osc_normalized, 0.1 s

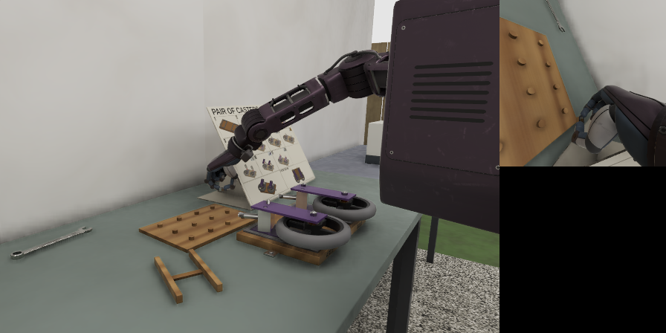R 630 -69 57, 14 -18 -97, 79 61 0, 4, tips 14 26 91, 15 48 91, 5 37 55, -8 35 49, -18 34 45. Base. Camera -88 435 307, 75 -63 -21, -64 -77 1

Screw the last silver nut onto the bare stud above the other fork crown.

[-0.057, 0.003, 0.105, -0.001, -0.003, 0.154, 1.00, 0.000, 0.000, 0.000, 0.000, 0.000, 0.000, 0.000, 0.000, 0.000, 0.000, 0.000, 0.000, 0.000, 0.000, 0.000, 0.000, 0.000, 0.000]
